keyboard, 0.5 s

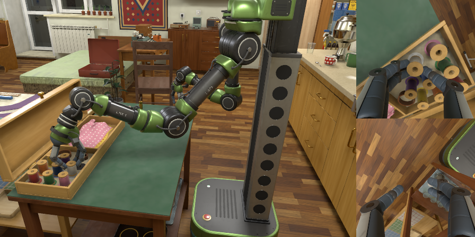R 1 662 1684, 0 100 0, 56 1 -83, 50, tips 0 -34 146, 12 32 147, -12 33 147. L -367 535 780, 0 100 0, -76 0 -65, 22, tips 0 20 145, 12 -21 147, -12 -17 146. Base. Camera 1371, 1 42 91, 100 -1 0

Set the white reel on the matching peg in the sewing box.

L> a1 f3 x15 thumb 0 3 1 index 0 -2 0 middle 0 -2 0
